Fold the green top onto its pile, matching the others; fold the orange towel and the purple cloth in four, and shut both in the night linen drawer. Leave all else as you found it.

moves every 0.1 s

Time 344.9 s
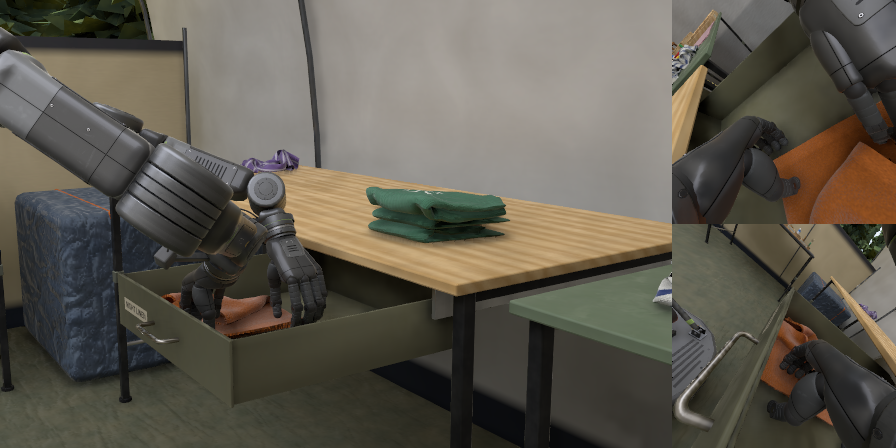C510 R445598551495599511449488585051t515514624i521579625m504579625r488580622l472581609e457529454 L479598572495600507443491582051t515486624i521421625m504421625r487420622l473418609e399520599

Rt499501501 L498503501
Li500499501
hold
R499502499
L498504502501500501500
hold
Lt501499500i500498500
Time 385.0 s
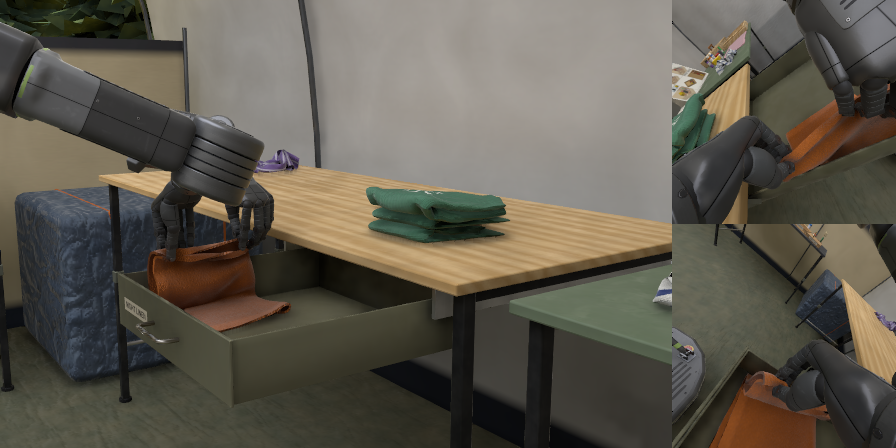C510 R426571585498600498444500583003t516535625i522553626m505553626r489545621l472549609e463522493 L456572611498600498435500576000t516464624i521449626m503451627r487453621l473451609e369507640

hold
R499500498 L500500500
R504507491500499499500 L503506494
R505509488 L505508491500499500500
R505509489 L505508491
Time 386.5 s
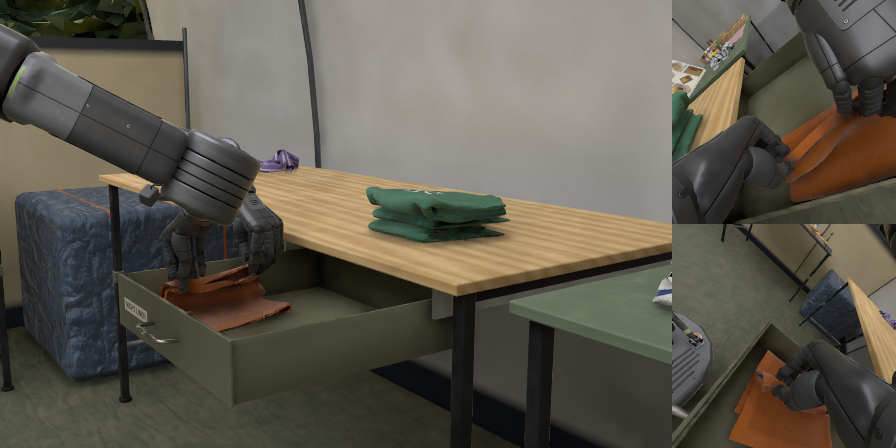C510 R433583574500600500441500581003t516535625i522553626m505553626r489545621l472549609e462526480 L462583601500600500433500574000t516464624i521449626m503451627r487453621l473451609e376512634

R506512488501500499500 L506510490
R505512488 L506510490501500499500
R505513488 L506510489
R504510491500500499500 L505507492501500499500
R502505495 L502503496
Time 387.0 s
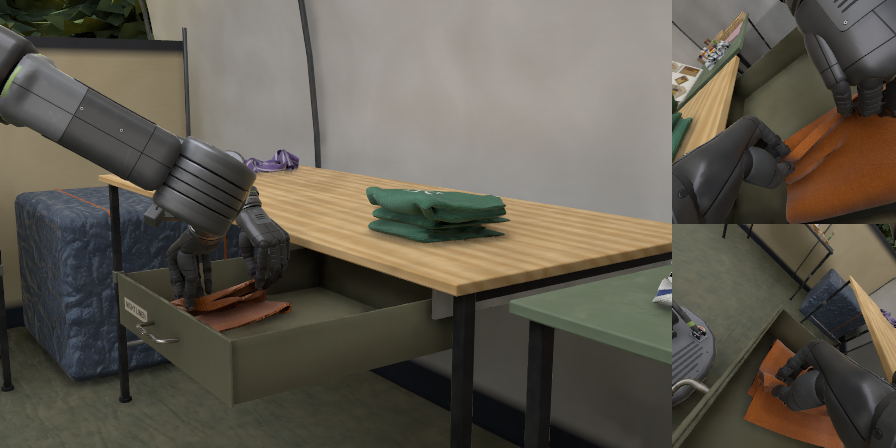C510 R436590569501600501441500581003t516535625i522553626m505553626r489545621l472549609e461528475 L465589596501600501433500574000t516464624i521449626m503451627r487453621l473451609e379515629

hold
hold
hold
R499500498 L500499500499500499500
R500501497498501499500 L501500498498500498500
R500503497497501499500 L502501497498501498500
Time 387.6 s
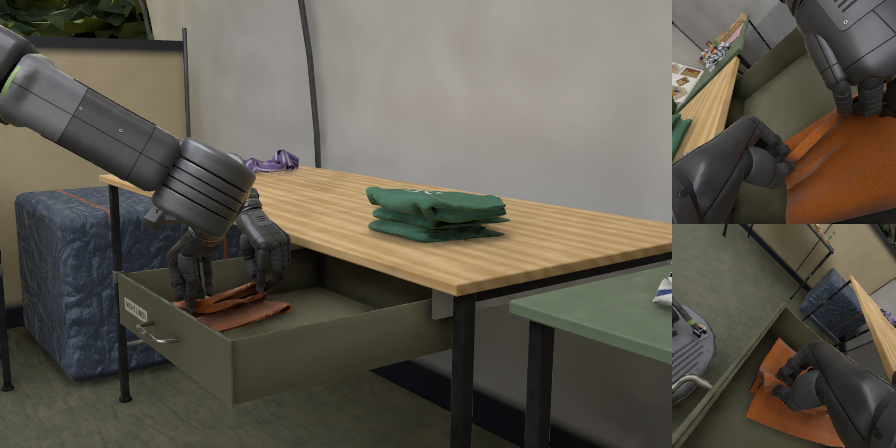C510 R437590568502600500441501581003t516535625i522553626m505553626r489545621l472549609e461528474 L466589595502600500433502574000t516464624i521449626m503451627r487453621l473451609e379516629

R501503497496501498500 L503501497498501498500
R501503497496501498500 L503501497497501498500
R501502497497502499500 L503501497497501498500
R500502497497502499500 L502501497497501498500
R500503496496501498500 L502500496498501498500
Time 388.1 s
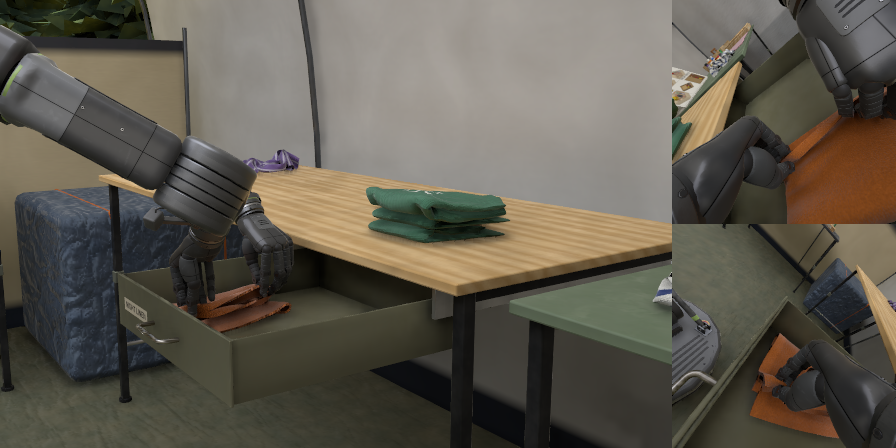C510 R438592567504600495443506582003t516535625i522553626m505553626r489545621l472549609e461528476 L468591593505600495435507575000t516464624i521449626m503451627r487453621l473451609e379520627

R500503496496501498500 L503501497498501498500
R500502497 L503500497498501498500
R500501498
L500498500499500499500
hold
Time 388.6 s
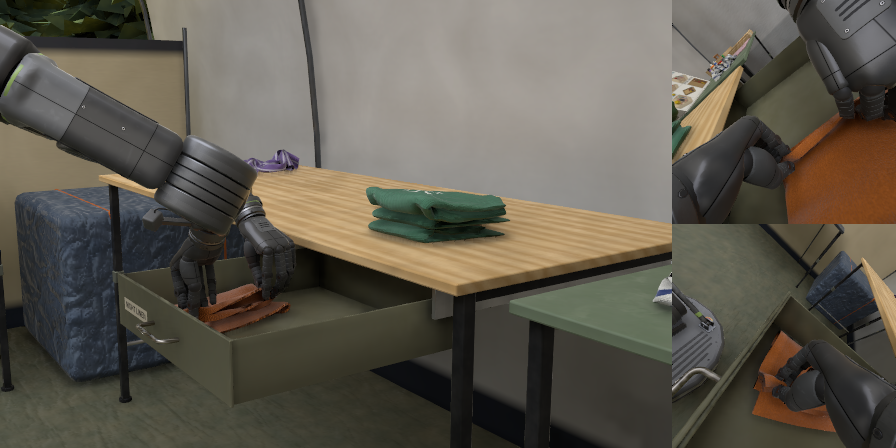C510 R438593566506600492444510582003t516535625i522552626m505553626r489545621l472549609e461528476 L469592592507599492436511576000t516464624i521449626m503451627r487453621l473451609e380522625

hold
hold
R499500498498501499500t505544476i497475487m500487493r500498499l500501500 L500498500t505459478i497525487m503513492r500500501l499499500
R500500497t502529487i498488494m500497497r499508501l499507501 L501498499t503474489i499511495m502502496r499491502l498493501
R500499497t500501498i499509500m500513500r499519502l498520501 L501498499t500501499i500490500m501485500r498478502l498480501
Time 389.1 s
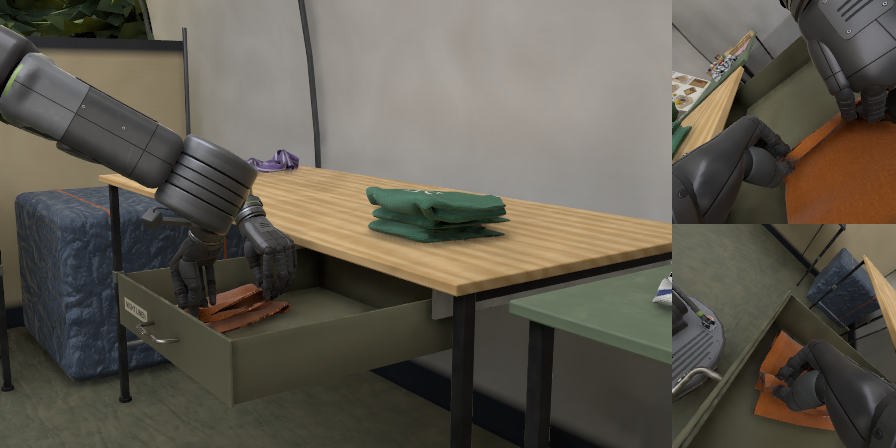C510 R439593565506599490445511583004t515536625i521554626m504555626r488550621l471554610e462527476 L469592591507599492436511576000t516463624i522447626m503448626r487447623l471447610e380522625

R501499497499500500500t500484500i500519500m501518500r499527501l499522500 L501498499499500499500t499517501i499480500m501476501r499479500l500478501
Rt500480500i500520499m500516499r500523500l502519499 L501498498t499521501i498480500m501483499r501487499l502481499
R501498498499500499500t500483500i500515499m500511500r500512499l502509499 L500498497i499485499m501488498r502491498
R501498498t500495500m500505500l501505499 L500498497t500506500i500494499m500496499l501495499
R501498498499500499500i500501500 L500498497t500501500m500498500
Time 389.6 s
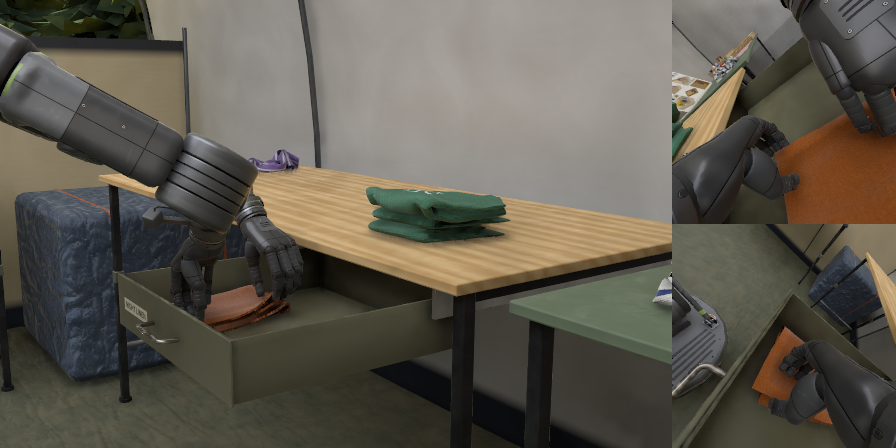C510 R439593564507599489445513582043t515518624i521576625m504575625r487575621l472576609e462527476 L470591591508599491436512576042t515482624i521425625m504425625r488426621l473424609e380522625

R501499498t500502500l500501500 L500498497499501499500t500499500r500499500e503498498
R501499498499500499500i500498500 L501498498e503498498
R501499498 L501498498i500501500
R500499498 L500499497499500500500
hold
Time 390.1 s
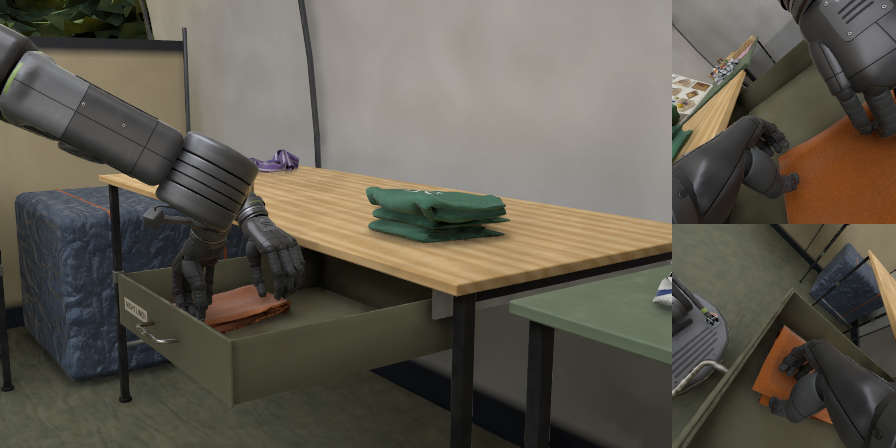C510 R440593563508599488445514582041t515519624i521575625m504575625r487575621l472577609e462526475 L471591590509599490437514576040t515481624i521426625m504425625r487425621l473423609e381522624

hold
hold
hold
hold
hold
L499499501
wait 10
R500492499 L499492499
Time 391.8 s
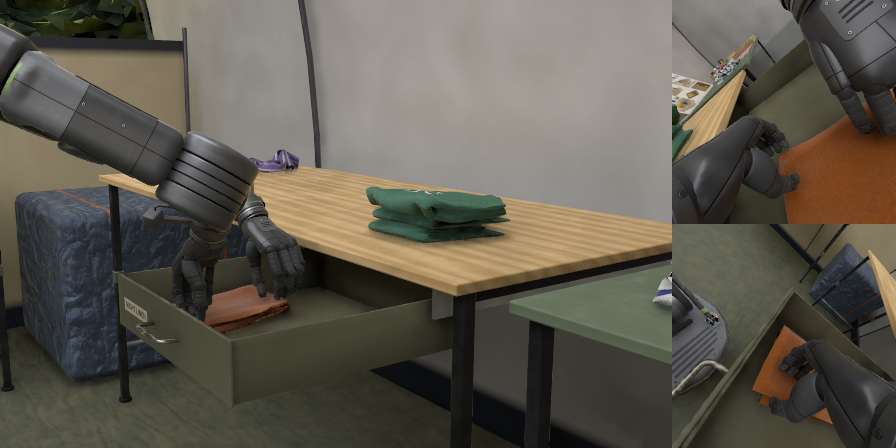C510 R440593563508599488445514582041t515519624i521574625m504575625r487575621l472577609e462526475 L471591590509599489437514576040t515481624i521426625m504425625r487425621l473423609e381522624

R500485499501500501500 L499486499501500500500
R500480500502500501500e505490496 L499482499
R499482500502500501500 L498483498501500501500
R500481500502500501500 L499482499501499501500
R500481500502500501500 L499482499501499501500
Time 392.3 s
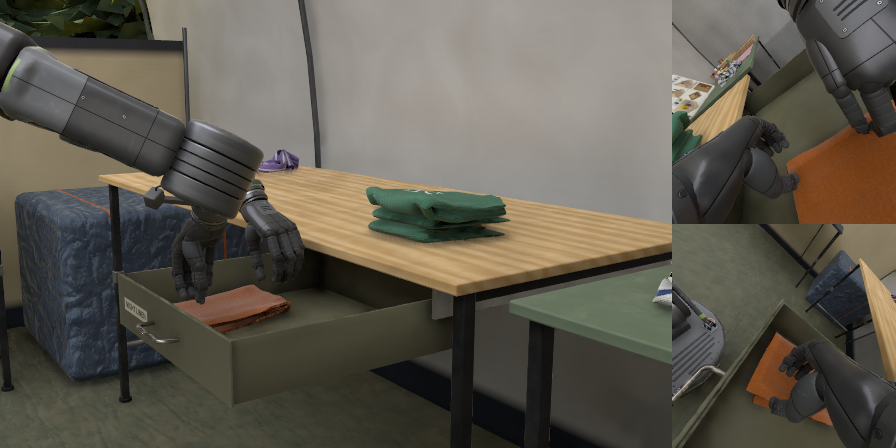C510 R440584563506599491445511583041t515519624i521574625m504575625r487575621l472577609e464523473 L471582589508599491436512576040t515481624i521426625m504425625r487425621l473423609e380517627

R500481500502500502500 L500482499501500501500
R499483500502500502500 L499484499
R500489500 L499489499
R499495500501500500500
L499498500
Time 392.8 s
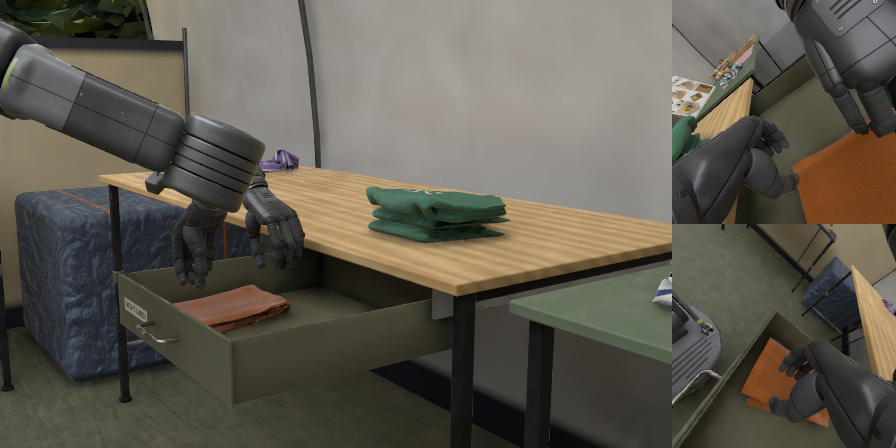C510 R440578563504600494444507583041t515519624i521574625m504575625r487575621l472577609e465520472 L470577589507599492436511576040t515481624i521426625m504425625r487425621l473423609e381513629

hold
hold
R502487496501502500500t500495500i500505500m500504500r500505500l500505500 L497487501500498500500t500505500i500495500m500495500r500495500l500495500
R504475493502504501500 L495476503501497500500e495483511
R505468492503506501500 L493469505501496500500e493477514
R504470492503506502500 L492471504500496500500e493480512
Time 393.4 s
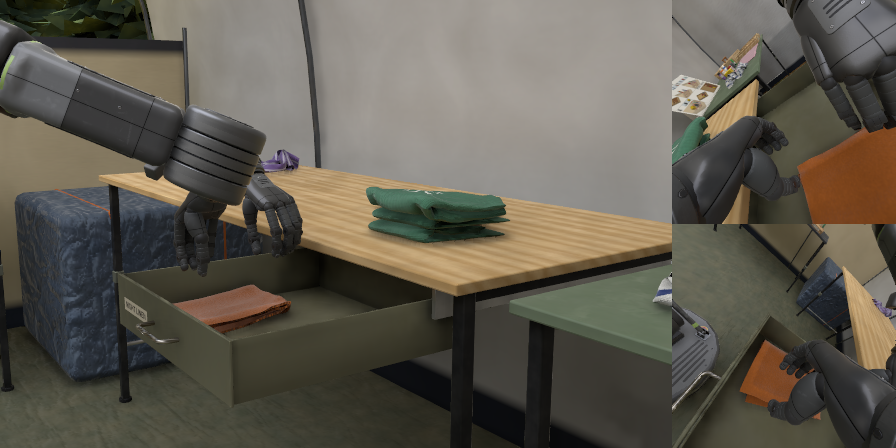C510 R442571561503600496448505586049t515515624i521579625m504579625r487580621l472582609e466517467 L469570590507599493433510574049t515485624i521422625m504421626r487421621l473419609e378508633

R505469493503506502500m500501500 L493470504500496500500e492481511
R505471492503506502500 L493471505500495500500e492482511
R508475492503509501500 L491475507500491500500e488481513
R511481491503512501500 L489480510500487500500e484480514
R513484491503513501500 L487482512499485499500e482479514
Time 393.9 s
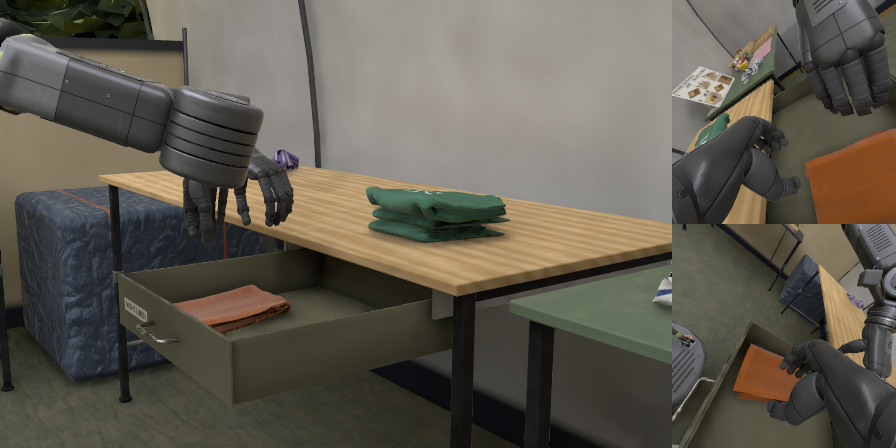C510 R446557557500600502462498592050t515514624i521579625m504579625r487580621l472582609e466512458 L465557594508599494424510564050t515486624i521421625m504420626r487420621l473418609e372497639

R512485491502514501500 L486482512499484499500e481479513
R513485492502514500500 L486482512499484499500e483479511
R513485491503514500500 L487482512500484499500e482480510
R513485491503514500500 L487483511499484499500e484483508
R513484491503514500500 L487481511499484499500
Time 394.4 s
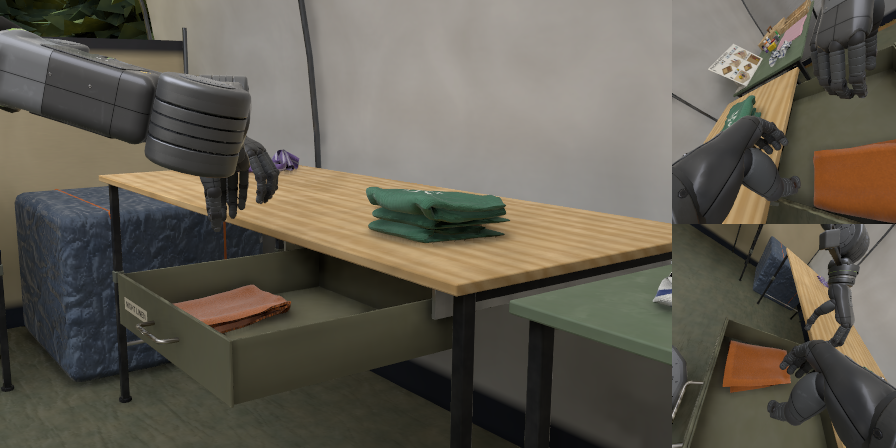C510 R453550553500600507486493599050t515514624i521579625m504579625r487580621l472582609e464508449 L459548600512599496409513540050t515486624i521421625m504420626r487420621l473418609e362487645

R512485492503514501500 L487482512499484499500
R513485492503514501500 L487483512500484500500
R513488496502514500500 L486487511500484500500
R514491500502515499500 L487490510500485499500
R515493502502515499500 L487493510500486498500
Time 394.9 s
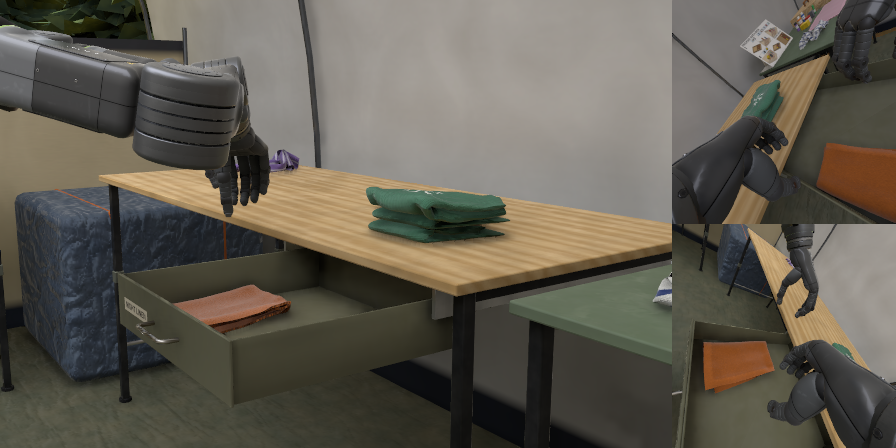C510 R460544550501599511509489599050t515514624i521579625m504580625r487580621l472582609e463506443 L453541605514599499402514515050t515486624i521421625m504420626r487420621l473418609e354483648

R515494503502515499500 L487493510500486499500
R514493503502515499500 L487493509500486499500
R514493503503515499500 L488493509500486499500
R514493502503515499500 L487494509500486499500
R513494502502514499500e502499505 L488493509500487499500e492497502
